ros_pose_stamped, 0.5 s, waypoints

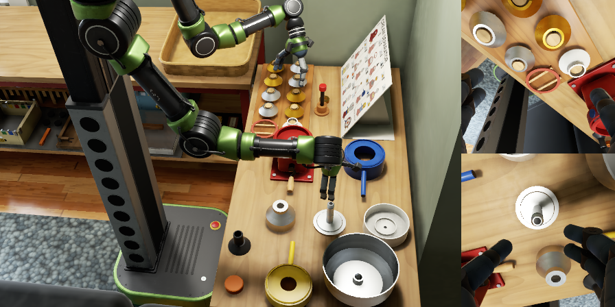R 635 -167 920, 2 -1 -100, -17 -99 1, 56, tips 0 -37 145, 12 36 147, -12 36 147. L 468 350 936, -22 -21 -95, 71 -71 0, 115, tips 0 67 145, 12 -66 147, -12 -66 147. Base. Camera 614 -1252 2190, -17 68 -72, 98 16 -9
right_pose: {position: {x: 0.6352, y: -0.1674, z: 0.9200}, orientation: {x: 0.996, y: -0.086, z: 0.009, w: 0.005}}
right_gripper: {position: 0.0557}
right_thumb: {thumb_x: 0.0000, thumb_y: -0.0371, thumb_z: 0.1452}
right_index: {index_x: 0.0115, index_y: 0.0357, index_z: 0.1467}
right_middle: {middle_x: -0.0115, middle_y: 0.0357, middle_z: 0.1467}
left_pose: {position: {x: 0.4677, y: 0.3499, z: 0.9360}, orientation: {x: 0.913, y: 0.377, z: -0.145, w: 0.058}}
left_gripper: {position: 0.1152}
left_thumb: {thumb_x: 0.0000, thumb_y: 0.0667, thumb_z: 0.1453}
left_index: {index_x: 0.0115, index_y: -0.0655, index_z: 0.1469}
left_middle: {middle_x: -0.0115, middle_y: -0.0655, middle_z: 0.1469}
base: {forward: 0.0000, left: 0.0000, turn_left: 0.000}

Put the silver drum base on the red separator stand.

right_pose: {position: {x: 0.6351, y: -0.1672, z: 0.8963}, orientation: {x: 0.996, y: -0.087, z: 0.009, w: 0.005}}
right_gripper: {position: 0.0558}
right_thumb: {thumb_x: 0.0000, thumb_y: -0.0376, thumb_z: 0.1453}
right_index: {index_x: 0.0115, index_y: 0.0360, index_z: 0.1467}
right_middle: {middle_x: -0.0115, middle_y: 0.0360, middle_z: 0.1467}
left_pose: {position: {x: 0.4674, y: 0.3495, z: 0.9133}, orientation: {x: 0.913, y: 0.377, z: -0.145, w: 0.058}}
left_gripper: {position: 0.1156}
left_thumb: {thumb_x: 0.0000, thumb_y: 0.0670, thumb_z: 0.1452}
left_index: {index_x: 0.0115, index_y: -0.0659, index_z: 0.1468}
left_middle: {middle_x: -0.0115, middle_y: -0.0659, middle_z: 0.1468}
base: {forward: 0.0000, left: 0.0001, turn_left: 0.000}
